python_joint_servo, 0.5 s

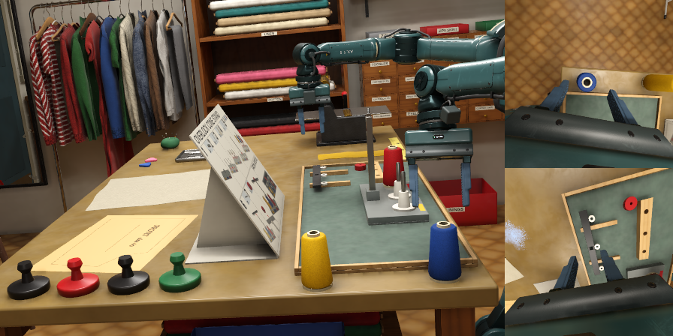R joints 96 43 -93 66 -87 93 -67, 571 -328 153, -1 -1 -100, -100 -1 1, 42. L joints 113 69 -114 131 -99 100 -39, 348 340 137, 6 38 -93, 99 -15 0, 72. Torso joints 428. Base. Camera 539 1387 476, 12 -96 -24, -99 -10 -10
right.servo_j([1.676, 0.750, -1.630, 1.156, -1.511, 1.626, -1.173])
right.gripper.move(0.042)
left.servo_j([1.975, 1.199, -1.995, 2.291, -1.732, 1.750, -0.672])
left.gripper.move(0.072)
torso.move(0.428)
base.move(0.000, 0.000, 0.000)

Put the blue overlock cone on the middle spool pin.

left.servo_j([1.888, 1.227, -2.043, 2.284, -1.848, 1.678, -0.677])
